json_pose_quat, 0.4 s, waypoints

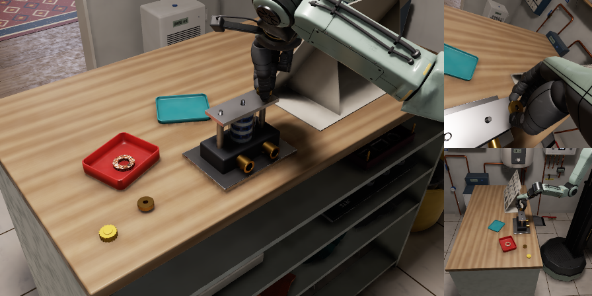R 604 -23 146, 1 0 -100, 44 -90 0, 17, tips 15 38 148, 32 72 149, 7 76 149, -13 51 68. Camera 208 685 628, 45 -64 -62, -81 -58 2
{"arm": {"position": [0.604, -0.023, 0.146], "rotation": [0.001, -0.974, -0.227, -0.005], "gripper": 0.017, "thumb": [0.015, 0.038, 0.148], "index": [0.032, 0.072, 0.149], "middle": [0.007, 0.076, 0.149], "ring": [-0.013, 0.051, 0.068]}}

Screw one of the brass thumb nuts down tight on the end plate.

{"arm": {"position": [0.603, -0.026, 0.147], "rotation": [0.000, -0.975, -0.223, -0.002], "gripper": 0.019, "thumb": [0.015, 0.036, 0.148], "index": [0.032, 0.074, 0.149], "middle": [0.007, 0.077, 0.149]}}
